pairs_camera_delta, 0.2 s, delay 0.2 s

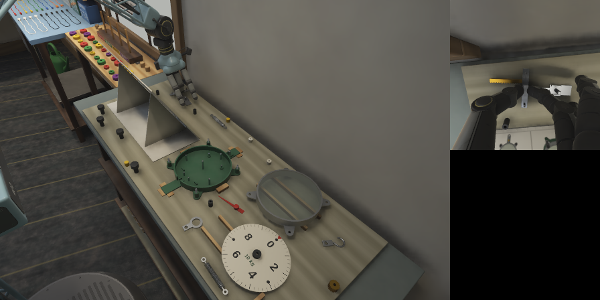R -204 -275 1270, 14 65 74, 50 60 -62, 5, tips 0 -14 175, 30 104 172, 0 14 177, -30 104 172. Camera 722, 1 -72 -69

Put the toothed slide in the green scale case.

position x=+44 y=+20 z=-81 rotation rx=-0.4 ry=+7.5 rz=+7.8 grip=-5 thumb thumb_x=+0 thumb_y=+15 thumb_z=-7 index index_x=+0 index_y=-8 index_z=+4 middle middle_x=+0 middle_y=-24 middle_z=-11 ring ring_x=+0 ring_y=-8 ring_z=+4
